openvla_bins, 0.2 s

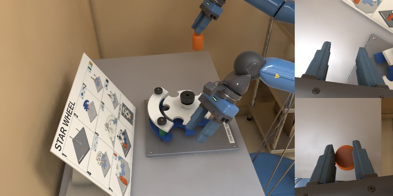R 211 -296 1228, -51 73 45, -23 -62 75, 30. L 135 93 796, -54 78 32, -40 -57 72, 44. Base. Camera 1611, -7 -76 -65

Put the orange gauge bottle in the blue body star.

133 155 102 128 117 115 3 128 128 128 128 128 128 119 128 128 128
